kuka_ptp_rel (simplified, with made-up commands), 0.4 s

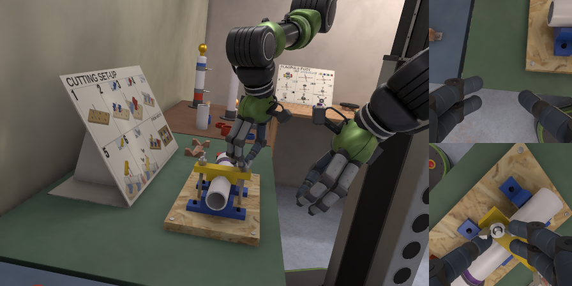R joints -43 28 51 6 -107 13, 449 133 907, 16 9 -98, 84 51 18, 17, tips 0 -17 145, 12 17 146, -12 16 147. L joints 36 -15 100 38 -98 21, 400 317 914, 52 -2 -85, -33 -93 -18, 37, tips 0 28 145, 12 -27 147, -12 -27 147. Torso joints 816. Base. Camera 675 716 1135, -25 -92 -31, -97 22 11

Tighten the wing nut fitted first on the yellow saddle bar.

R: PTP_REL {A1 1.09, A2 -2.43, A3 3.83, A4 11.59, A5 6.87, A6 28.24}
R: GRIP(16.5)
L: GRIP(37.6)
